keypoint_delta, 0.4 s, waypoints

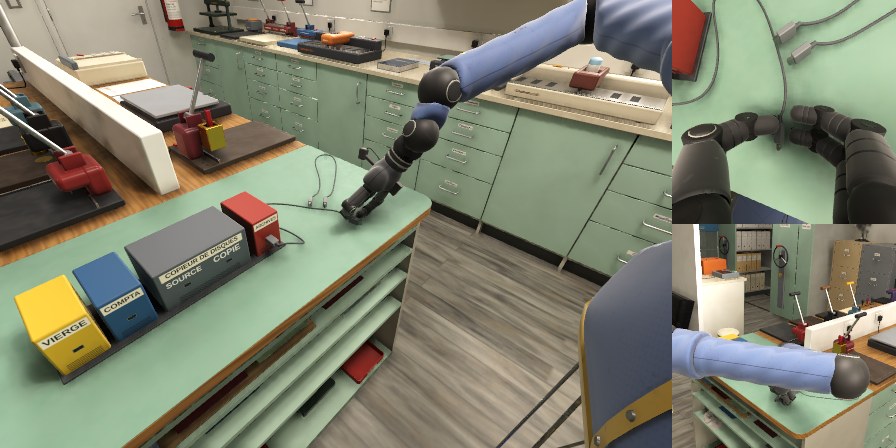R 44 492 691, -53 85 7, 55 28 78, 11, tips 0 -18 158, 15 16 160, -15 17 160. Camera 512, 1 61 80, 100 -1 0

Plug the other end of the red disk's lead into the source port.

R501505501501501503496499496t500500501i500500500m500500499
